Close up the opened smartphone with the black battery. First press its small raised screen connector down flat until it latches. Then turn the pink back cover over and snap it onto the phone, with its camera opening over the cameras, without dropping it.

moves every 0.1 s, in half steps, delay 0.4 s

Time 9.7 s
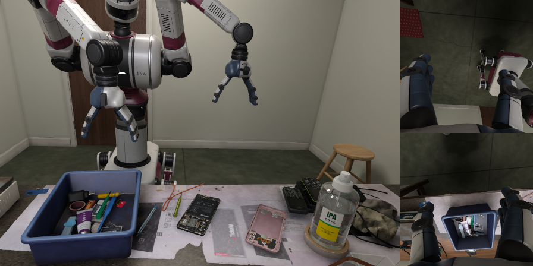C520 R437568425500600500599500510126t500425645i523574647m500574647r477574647e379468460 L537548482500600500401500490126t500576645i523426647m500426647r477426647e468451490

hold
R502488496506508495500 L494502479500504500500
R506472489516520488500 L483504444500508500500
R509458480525532480500 L472506411500512500500e486510488
R514448476530538477500 L466508387500516500500e495508491
R515440475533542474500 L463510379500518500500e500510486
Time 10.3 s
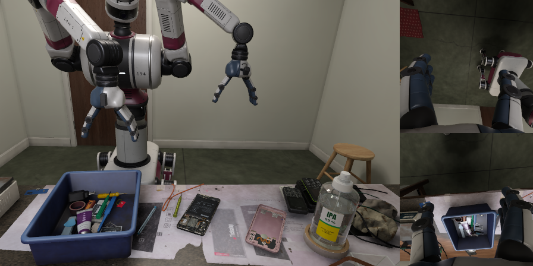C520 R437568425500600500600500510126t500425645i523574647m500574647r477574647e379468460 L537548482500600500401500490126t500576645i523426647m500426647r477426647e468451490

R514442476533544471500 L463510376499518501500e501518475
R514444474533544471500 L462508374497518500500
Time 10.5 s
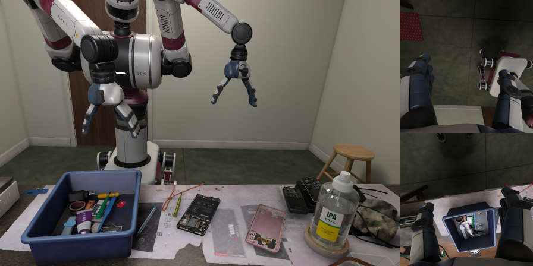C520 R438564424506600507600494500126t500425645i523574647m500574647r477574647e376468459 L534549475500600500400500494126t500576645i523426647m500426647r477426647e466452489

R514446474535542473500 L462510374497518500500e507526466
R515452469535542473500 L463510373499518501500e522526465
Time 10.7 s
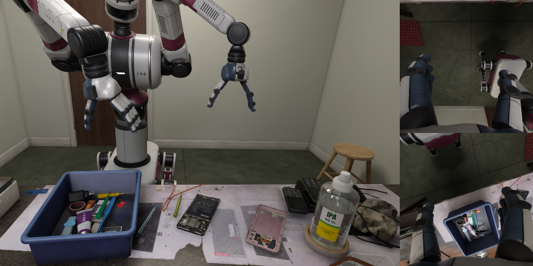C520 R439560422514598514599487489126t500425645i523574647m500574647r477574647e371471456 L532549465500600501400500498126t500576645i523426647m500426647r477426647e465453488

R515458467532544473500 L463510373499518501500
R514464465532544473500 L463512379497518500500
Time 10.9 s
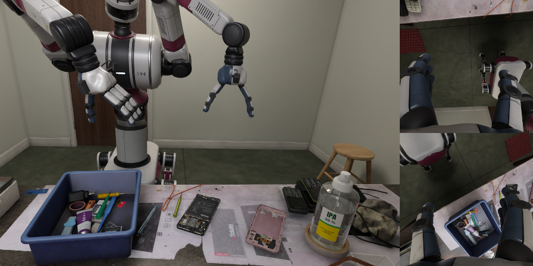C520 R441553420527594523594480471126t500425645i523574647m500574647r477574647e366473454 L528550452500600501400500505126t500576645i523426647m500426647r477426647e465455485

R515462464533544471500 L464516386497516500500
R517464465533542471500 L471524396497512503500
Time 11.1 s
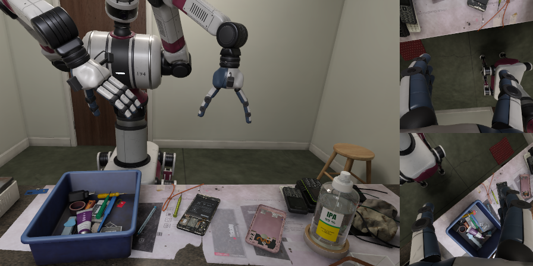C520 R443546416543585530583475450126t500425645i523574647m500574647r477574647e362476452 L522552436501600501401500513126t500576645i523426647m500426647r477426647e465459481

R517464465533542471500 L473530404497512503500
R515464467533544471500 L475534409497510500500
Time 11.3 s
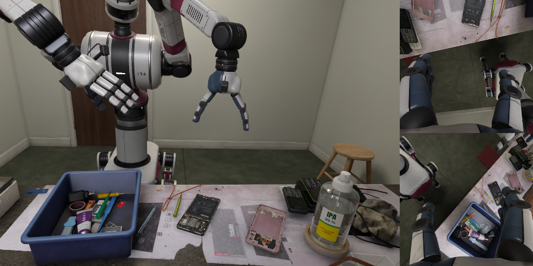C520 R445541413556576531571475434126t500425645i523574647m500574647r477574647e358479450 L518553422500600501402500520126t500576645i523426647m500426647r477426647e467463476

R517462468533544471500 L473534410497510500500
R517468471531540474500 L476532419497510500500
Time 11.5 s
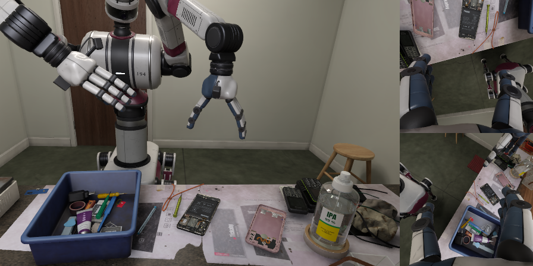C520 R447537409569566530556477421126t500425645i523574647m500574647r477574647e354481448 L515554410501600501403500525126t500576645i523426647m500426647r477426647e469468471

R514472474526534478500 L481528430497508500500
R508480482519524485500 L487518454
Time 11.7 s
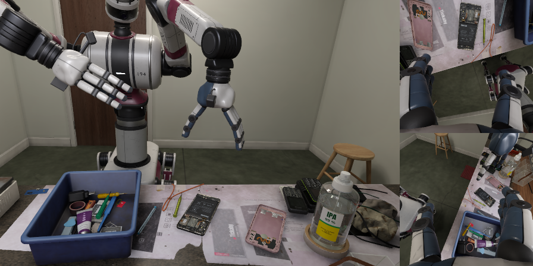C520 R449533405579555526541483410126t500425645i523574647m500574647r477574647e351484447 L512558401500600501404499529126t500576645i523426647m500426647r477426647e472474466

L495506480
hold
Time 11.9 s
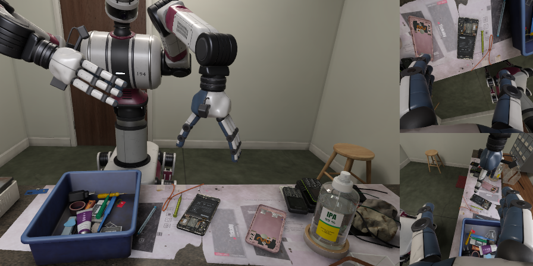C520 R451529402588544519525491403126t500425645i523574647m500574647r477574647e347486447 L509561391500600501406500533126t500576645i523426647m500426647r477426647e474482461

hold
hold
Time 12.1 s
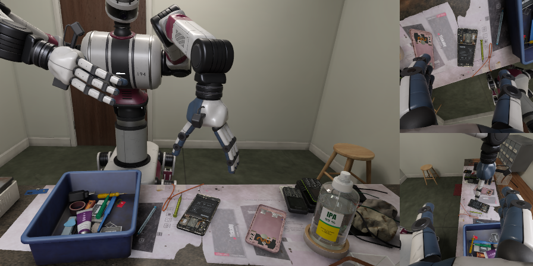C520 R452526399593536512513499401126t500425645i523574647m500574647r477574647e344487447 L507564385500600501406500535126t500576645i523426647m500426647r477426647e477489457

R500510497 L501512499501502501500
R502528496501500499500e495524486 L500532497503500500500e506514489
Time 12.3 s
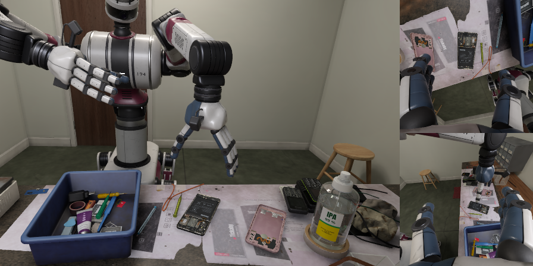C520 R453525398593534510511501401126t500425645i523574647m500574647r477574647e343488447 L507564383500600500406500535126t500576645i523426647m500426647r477426647e478492456

R502550493503500500500e488542476 L502554496503500500500e503516483
R499564490504500502500e484550471 L502566496503500500500e502516479
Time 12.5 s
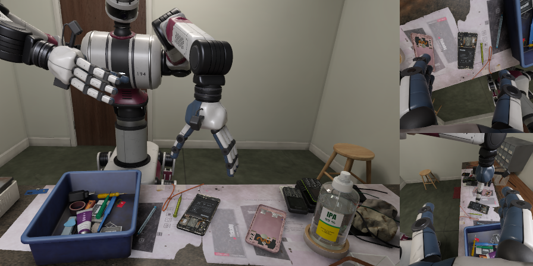C520 R453525398593534510511500401126t500425645i523574647m500574647r477574647e343488447 L507564383500600500406500535126t500576645i523426647m500426647r477426647e478491456

R500556494e484542474 L500554497e502510484
R501536504e484534480 L500536503500500500500e500506489
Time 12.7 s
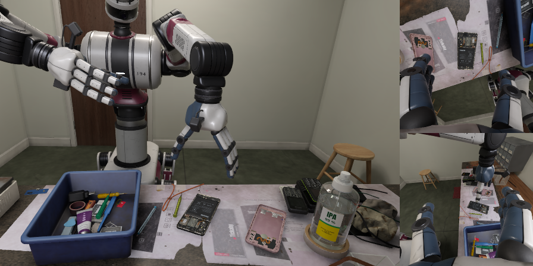C520 R453526398593534510511500401126t500425645i523574647m500574647r477574647e343488447 L507566383500600500407500536126t500576645i523426647m500426647r477426647e479492456

R501530504e485530481 L500530503e500506489
R500536500e485532481 L500536500e499508487
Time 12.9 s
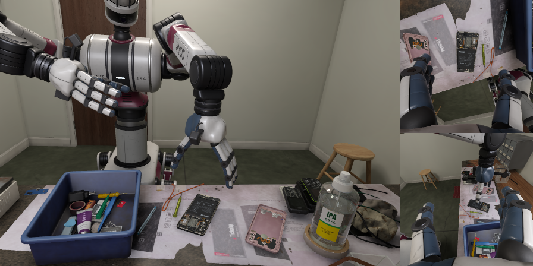C520 R453534397593534511511502401126t500425645i523574647m500574647r477574647e342493444 L507574383500600502407499535126t500576645i523426647m500426647r477426647e479495454

R499534499e482532481 L500534500e499506490
R498526504499500499500e481532482 L499524501499500499500e497502494
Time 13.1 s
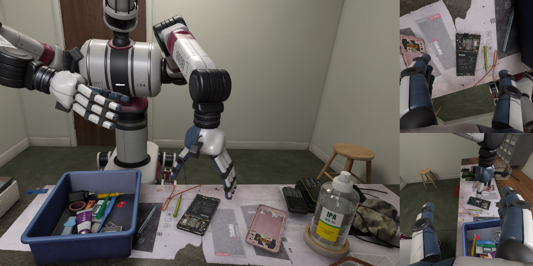C520 R453539397593534511511503401126t500425645i523574647m500574647r477574647e340498441 L507579383500600502406499535126t500576645i523426647m500426647r477426647e479496452

R498516507496500498500e482528487 L500514503497500500500e499500501
R498502507e486514494 L500500500497500500500e503492506
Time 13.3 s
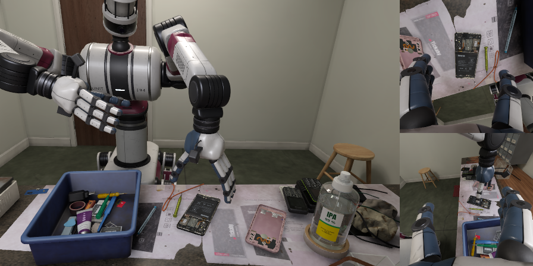C520 R453543397593534511511503401126t500425645i523574647m500574647r477574647e339501439 L507583383500600502406499535126t500576645i523426647m500426647r477426647e479496451

R500492506497500500500 L500488500497500500500
R501492504
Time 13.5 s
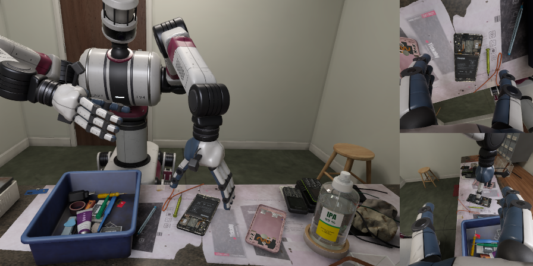C520 R453546397593534511510502401126t500425645i523574647m500574647r477574647e337505437 L507586383500600502406499535126t500576645i523426647m500426647r477426647e479497450

hold
hold
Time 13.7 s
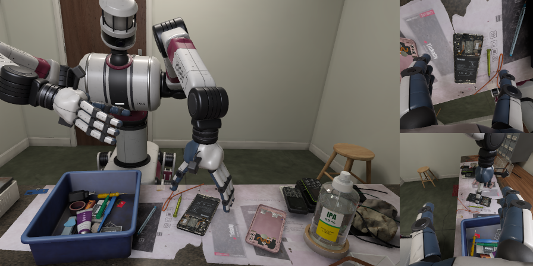C520 R453548398593534510510501401126t500425645i523574647m500574647r477574647e335508435 L507588383500600501407500536126t500576645i523426647m500426647r477426647e479497450

L500504500
Lt500492504i500504502m500504502r500504502
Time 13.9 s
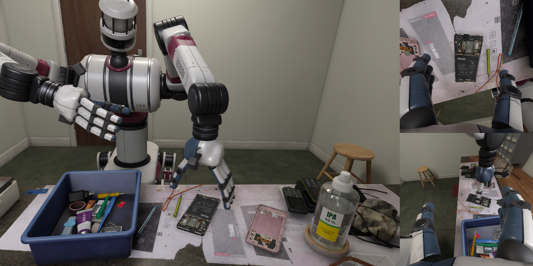C520 R453547398594534510510500401126t500425645i523574647m500574647r477574647e334508436 L507586383500600500407500535126t500576645i523426647m500426647r477426647e479496451

Lt500462511i500514506m500514506r500514506
Lt500429507i500537510m500537510r500537510
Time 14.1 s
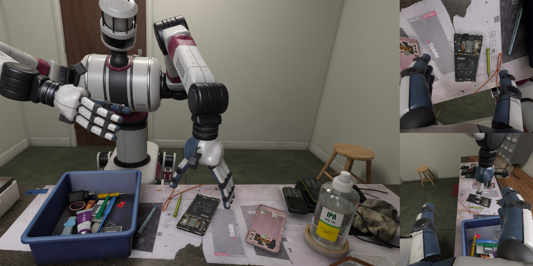C520 R453547398593534510510500401126t500425645i523574647m500574647r477574647e334508436 L507586383500600500407500536126t500576645i523426647m500426647r477426647e479496451

Lt500404490i500558507m500558507r500558507
Lt500413476i500546504m500546504r500546504
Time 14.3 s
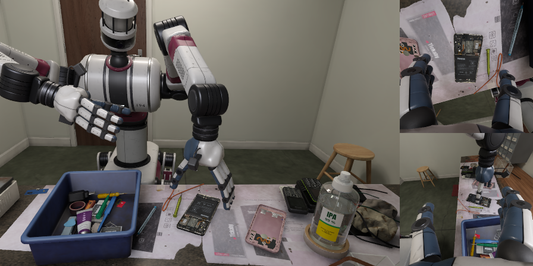C520 R453547398593534510510500401126t500425645i523574647m500574647r477574647e334508435 L507586383500600500407500536126t500576645i523426647m500426647r477426647e479496451

L500500500
Lt500474486
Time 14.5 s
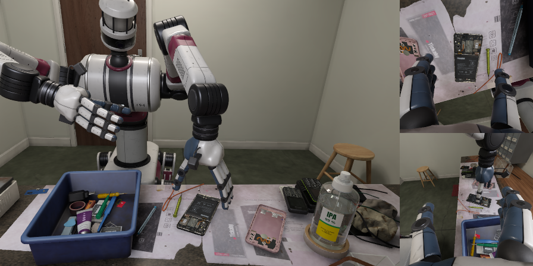C520 R453547398593534510510500401126t500425645i523574647m500574647r477574647e334508435 L507586383500600500407500536109t500560652i523433650m500433650r477433650e479496451

R500502500 Lt500490494i500509498m500517498r500509498
Lt500496496i500511491m500525489r500511491
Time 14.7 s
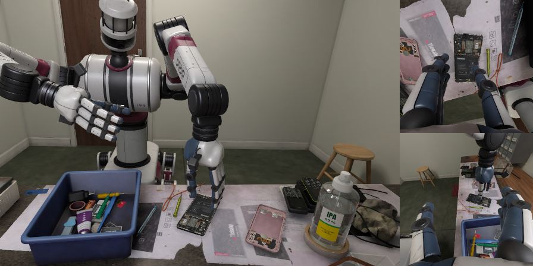C520 R453547398593534510510500401126t500425645i523574647m500574647r477574647e334508435 L507586383500600500407500536021t500506653i523467657m500467657r477467657e479496451

Lt500508499i500509474m500523473r500509474
Lt500516500i500503459m500519457r500503459
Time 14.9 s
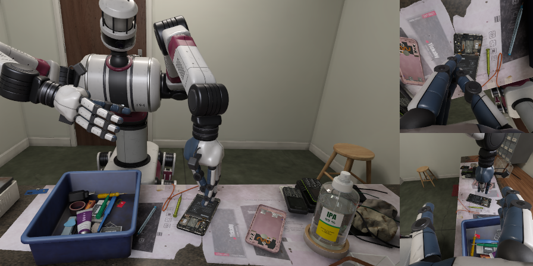C520 R453547398593534510510500401126t500425645i523574647m500574647r477574647e334508435 L507586383500600500407500536000t500481644i523483656m500470657r477483656e479496451

Lt500516500i500493463m500514460r500493463
Lt500516503m500514468
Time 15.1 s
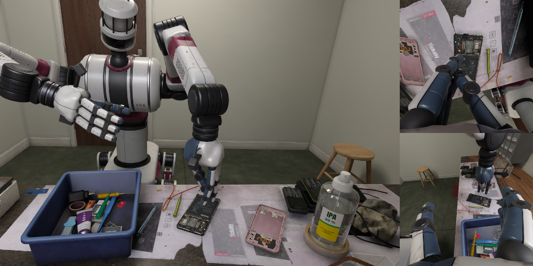C520 R453547398593534510510500401126t500425645i523574647m500574647r477574647e334508435 L507586383500600500407500536000t500481644i523487655m500471657r477487655e479496451

Lt500509500i500493492m500502486r500493492
Lt500506500i500496497m500498497r500496497
